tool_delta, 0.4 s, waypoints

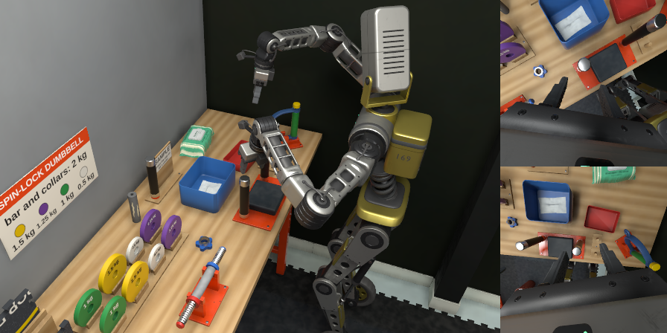R 39 811 1462, -17 98 1, 5 0 100, 58. L 26 906 1156, -16 94 30, 89 0 46, 58. Base. Camera 1183, 1 62 79, 100 -2 0

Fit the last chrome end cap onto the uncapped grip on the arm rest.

done
